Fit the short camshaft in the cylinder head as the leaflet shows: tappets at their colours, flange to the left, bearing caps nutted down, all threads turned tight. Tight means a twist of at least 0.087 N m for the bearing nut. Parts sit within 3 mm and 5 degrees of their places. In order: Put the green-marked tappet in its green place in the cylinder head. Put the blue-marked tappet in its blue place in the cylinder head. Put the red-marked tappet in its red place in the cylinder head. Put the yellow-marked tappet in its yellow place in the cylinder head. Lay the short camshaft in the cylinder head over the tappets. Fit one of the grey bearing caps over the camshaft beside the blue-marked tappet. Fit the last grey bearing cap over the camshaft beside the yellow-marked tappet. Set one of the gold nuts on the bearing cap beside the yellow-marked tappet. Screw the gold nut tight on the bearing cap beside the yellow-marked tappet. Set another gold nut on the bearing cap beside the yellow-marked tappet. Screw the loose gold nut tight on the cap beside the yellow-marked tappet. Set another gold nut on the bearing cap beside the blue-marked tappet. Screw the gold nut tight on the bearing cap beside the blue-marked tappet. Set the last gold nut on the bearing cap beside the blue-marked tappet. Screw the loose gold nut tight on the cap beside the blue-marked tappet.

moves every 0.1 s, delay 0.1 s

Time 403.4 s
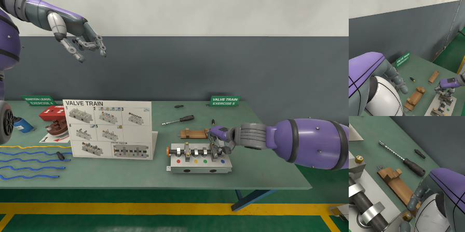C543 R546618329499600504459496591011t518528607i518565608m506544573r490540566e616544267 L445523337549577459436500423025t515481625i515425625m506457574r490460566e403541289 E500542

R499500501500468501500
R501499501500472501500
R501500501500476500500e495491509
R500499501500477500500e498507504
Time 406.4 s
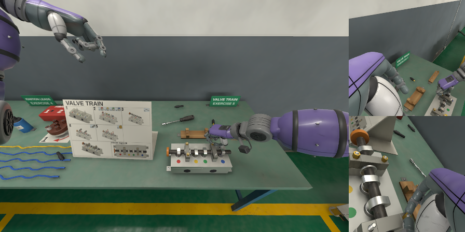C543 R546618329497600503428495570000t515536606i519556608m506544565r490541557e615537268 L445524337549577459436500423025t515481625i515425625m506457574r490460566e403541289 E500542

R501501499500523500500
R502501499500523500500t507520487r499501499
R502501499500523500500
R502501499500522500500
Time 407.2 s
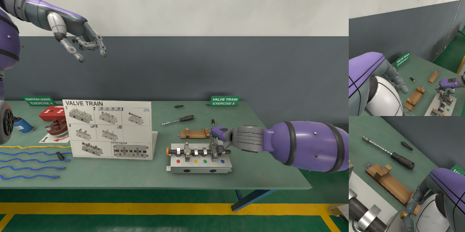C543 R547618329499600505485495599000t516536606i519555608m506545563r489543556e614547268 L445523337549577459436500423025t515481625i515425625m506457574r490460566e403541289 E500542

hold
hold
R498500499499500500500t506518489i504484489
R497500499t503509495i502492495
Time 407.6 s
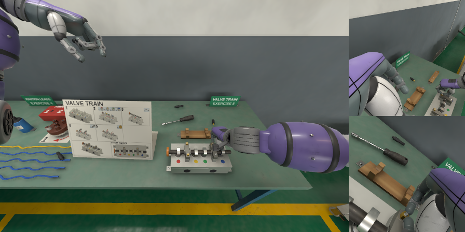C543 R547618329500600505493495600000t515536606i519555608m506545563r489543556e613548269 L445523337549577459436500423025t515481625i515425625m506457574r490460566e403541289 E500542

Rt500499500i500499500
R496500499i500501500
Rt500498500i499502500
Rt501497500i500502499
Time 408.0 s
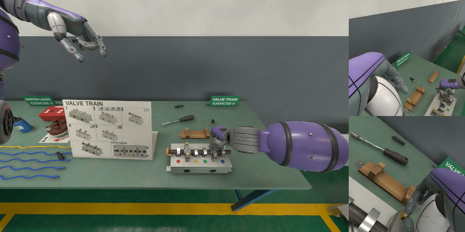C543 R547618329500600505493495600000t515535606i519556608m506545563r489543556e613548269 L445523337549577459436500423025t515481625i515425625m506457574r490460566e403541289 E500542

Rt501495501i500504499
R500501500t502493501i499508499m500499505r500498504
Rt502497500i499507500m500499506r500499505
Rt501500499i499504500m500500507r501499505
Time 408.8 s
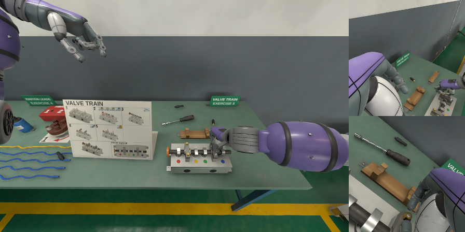C543 R546618329500600505489495599009t517530606i518565607m506544572r490540564e613548269 L445523337549577459436500423025t515481625i515425625m506457574r490460566e403541289 E500542

R500500500500465500500
R500500500500464501500e505481496
R500500500500466501500
R499499501500469501500e495474512
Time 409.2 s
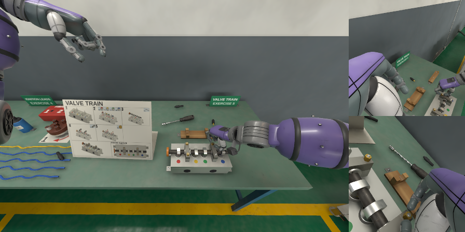C543 R546618329498600504448496585009t517530606i518564607m506544574r490540566e616542266 L445523337549577459436500423025t515481625i515425625m506457574r490460566e403541289 E500542

R499499501500472500500
R500499502500475500500e494490510
R500500501500476500500e497509503
R499501499499477500500
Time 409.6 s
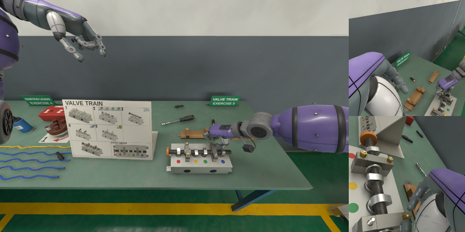C543 R546617329497600503419496559009t517530606i518564607m506544574r490540566e614533270 L445523337549577459436500423025t515481625i515425625m506457574r490460566e403540289 E500542

R499501499500479500500
R498501499500485501500
R499500499500493501500
hold
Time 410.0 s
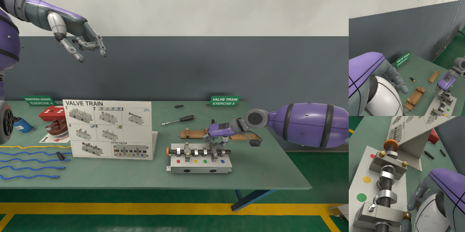C543 R545618329496600502407496535009t517530606i518564607m506544574r490540566e613539271 L445523337549577459436500423025t515481625i515425625m506457574r490460566e403541289 E500542

hold
Rt500501500i500499500
Rt500504500i500495500
hold
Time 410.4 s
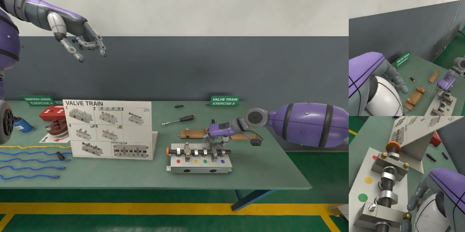C543 R545618329495600502406495532008t517530606i518564608m506544574r490540566e613540271 L445523337549577459436500423025t515481625i515425625m506457574r490460566e403541289 E500542

Rt500504500i500495500
Ri501495500
Ri501495500
Rt500499499i500498499
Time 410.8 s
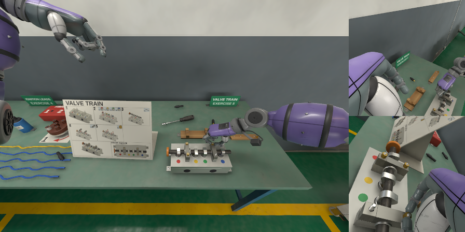C543 R545618329495600502406495533001t517534606i519558608m506544574r490540566e613540271 L445523337549577459436500423025t515481625i515425625m506457574r490460566e403541289 E500542

Rt501507496i501492495m500500498r500500498
Rt502515491i503485489m500500497r500500497
Rt503519489i504483488m500500497
R500500500i504483488m500500497r500500497
R500501500500506499500t502520488i504481487m500500497r500500497
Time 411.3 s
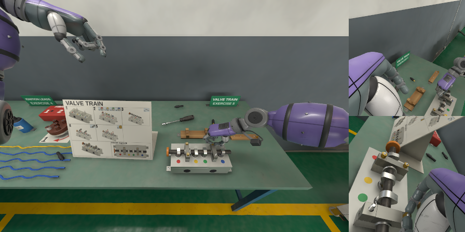C543 R545618329495600502406495533000t518535605i519557607m506544571r490540563e613540271 L445523337549577459436500423025t515481625i515425625m506457574r490460566e403541289 E500542

R500501500500512499500m500500497
R501501500500517500500m500500497r500500497
R501501500500520500500t503519488m500500497
R501501500500522500500e504497495
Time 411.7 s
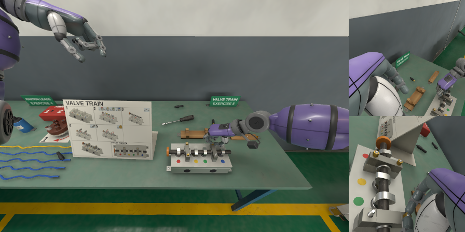C543 R546618329497600502413496549000t517536606i519557608m507544567r490540559e614537271 L445523337549577459436500423025t515481625i515425625m506457574r490460566e403541289 E500542

R501501500500522500500m500500497r500501498
R501501500500522501500
R501501500500522500500
R501501500500522500500t506519488m500501498r500501499
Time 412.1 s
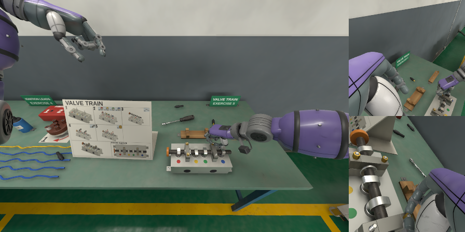C543 R546617329497600503432495573000t515536606i519557608m507544564r490541557e616537268 L445523337549577459436500423025t515481625i515425625m506457574r490460566e403541289 E500542

R501502500500523500500
R502501500500523500500
R502501501500523500500r500501499
R503501501500523500500
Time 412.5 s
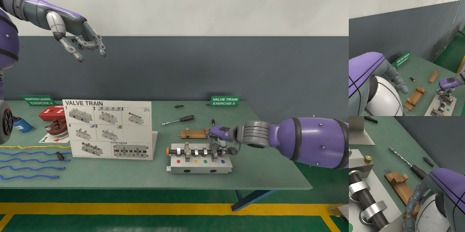C543 R546617329498600504457495590000t514536606i519557608m507545562r490542556e616543266 L445523337549577459436500423025t515481625i515425625m506457574r490460566e403541289 E500542

R504501501500523500500
R504501501500522500500t509520487
R505501500500519499500
R505501500500513499500
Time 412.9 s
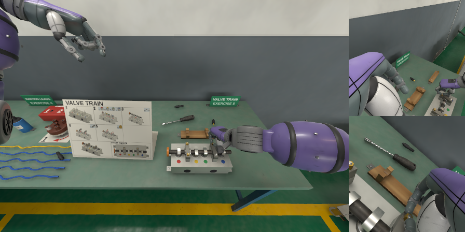C543 R546617329499600505485495599000t512536606i519557608m507545562r490543556e615547268 L445523337549577459436500423025t515481625i515425625m506457574r490460566e404541289 E500542

hold
hold
R505501501499502500500t509518489i503483488
R504501501t504508496i501492496
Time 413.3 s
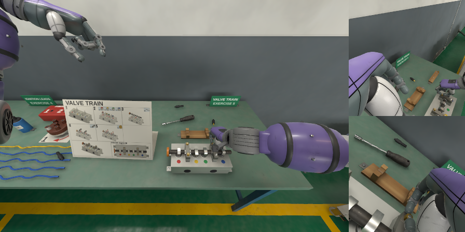C543 R546617328500600506492494600000t512536606i519557608m507545562r490543556e614548269 L445523337549577459436500423025t515481625i515425625m506457574r490460566e404541289 E500542

Rt500499500i500501500
R503501500
R501501500t499498500i500503500
Rt500497500i500503500
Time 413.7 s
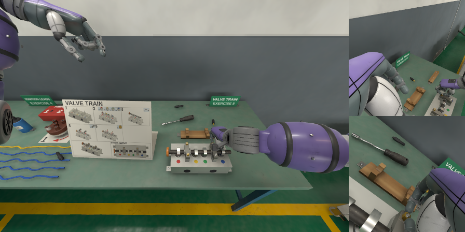C543 R546618329500600505494495600001t513535606i519558608m507545562r490543556e613548269 L445523337549577459436500423025t515481625i515425625m506457574r490460566e403541289 E500542

Rt500495500i499505500m500500501r500500501
Rt503496501i499505500m500499505r500498505
Ri499504500m500498507r500499505
Rt504499500m500498508r500499505
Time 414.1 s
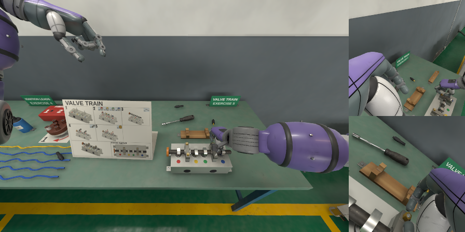C543 R546618329500600505494495600009t514530606i519563608m507544565r490542558e613548269 L445523337549577459436500423025t515481625i515425625m506457574r490460566e403541289 E500542

Rm500500506r500499505
Rt502500500m500501505r500499505
R499500500
Rr500500502e499496502
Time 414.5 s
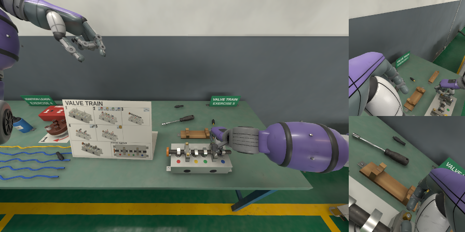C543 R546618329500600505494495600009t517529606i518564608m507543573r490540565e613548269 L445523337549577459436500423025t515481625i515425625m506457574r490460566e403541289 E500542

Ri499500500
hold
hold
hold
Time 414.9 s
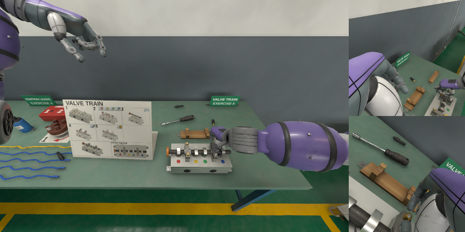C543 R546618329500600505494495600009t517529606i518564608m507544574r490540566e613548270 L445523337549577459436500423025t515481625i515425625m506457574r490460566e403541289 E500542

R500493500t500499500i500501500
R501486500
R504478501500501500500
R511476504500503500500
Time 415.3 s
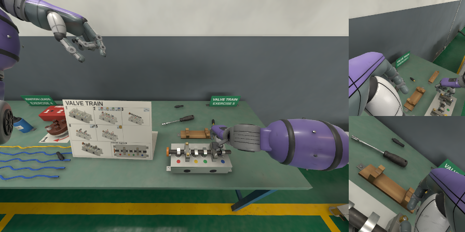C543 R546615329500600505494495600010t517529606i517565608m507544574r490540566e613547270 L445523337549577459436500423025t515481625i515425625m506457574r490460566e403541289 E500542

R529486510500506500500
R546502516500509500500
R555514518500512500500
R557519519500514500500e507499486
